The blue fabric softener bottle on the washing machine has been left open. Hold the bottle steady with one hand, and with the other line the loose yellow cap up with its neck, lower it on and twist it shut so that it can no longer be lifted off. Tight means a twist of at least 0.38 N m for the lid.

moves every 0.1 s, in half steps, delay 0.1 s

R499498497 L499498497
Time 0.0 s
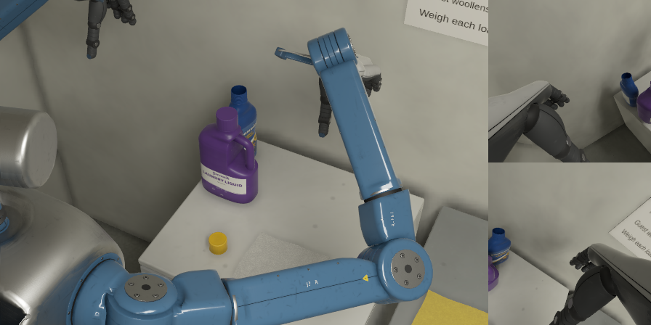C545 R553769561500600500547500588136t521485675i530648677m506649678r482650673l460647646e567766443 L414761626500600500453500412136t521516675i530351677m506351678r482350673l460353646e309760574

hold
Li501500500m501500500r500515502l500503502
Li503500500m502500500r500559491l502532509
Li503500500m503500500r502583458l508576494
Lr504566425l510584453
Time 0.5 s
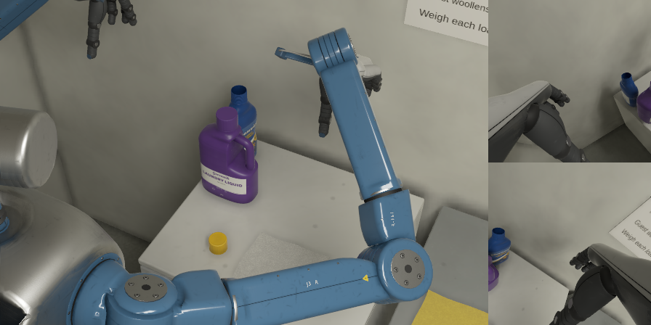C545 R554769561500600499547500588136t521485675i530648677m506649678r482650673l460647646e567766443 L414761626500600500453499412136t521516675i533352677m508351678r483416658l463397654e309760574

Lr503527437l506547435
Lr501504469
Ll500498482
Li501502501r500500498l501500494
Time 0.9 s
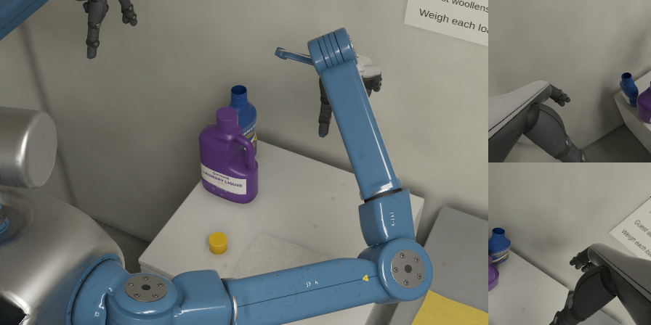C545 R554769561500600499547500588136t521485675i530648677m506649678r482650673l460647646e567766443 L414761626500600500453500412136t521516675i533352677m509351678r486443595l469444589e309760574

R494506490503502502500t500503501i500497501m500496500r500496500l500497501 L511500497500496500500t500496501i501507501m500504500l501500496
R488518477509506508500t500507501i500493501m500493500r500493500l500495503 L530504496500490500500t500493502i500510501m500507500
R483534461515510513500t500510501i500490501m500490500r500491500l500493504 L553510496500484500500t500491501i500510500m500510500
R480548450520514521500t500510500i500490500m500490500r500490500 L575514494502478501500t500490500i500509499m500510500
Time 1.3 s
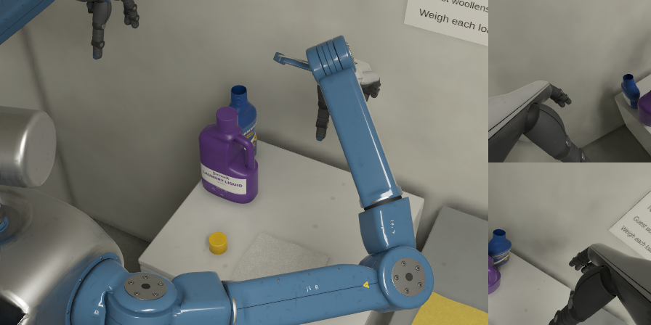C545 R551772558496600505551497586127t521492677i530640678m506642678r482642673l460642649e568771436 L419762626500600499459499409126t522509677i534363678m509359678r486443594l470444585e314760575

R475558442523516525500i500491500m500490500r500490500l501494503 L586518494502474501500t500490500i500509500m500510500
R472560440525518526500t500505500i500496500m500495500r500495500l500497501 L591520494502472501500t500490500i500509500m500510500
R472558440523516525500i500501500m500499500r500497500l500497501e501548385 L587520497502472501500t500490500i500510500m500510500
R470558444523516525500t500508501i500498500m500499500l500497501e501524381 L583518497502472501500t500489500i500505500m500511500
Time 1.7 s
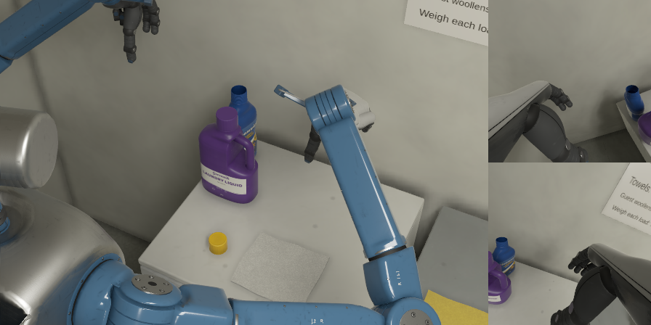C545 R545784547482595524561492578112t521500677i530633678m506633678r482633673l461636651e569782414 L437767626500600499478499403099t522495677i534376678m509372678r486443594l470444585e333761579

R471556446522516522500t500501500i500501500m500499500l500502500e498512386 L578516496502474501500t500497500i500505500m500505500
R470552448520514521500t500505500i500498500m500498500l500500501 L574516496503476499500t500497500m500505500
R472548452520514521500t500498500i500499500 L570516498503478499500t500497500i500502500e581494500
R473546455519512520500t500502500i500499500l500498501 L565516498503478499500m500502500e572480499
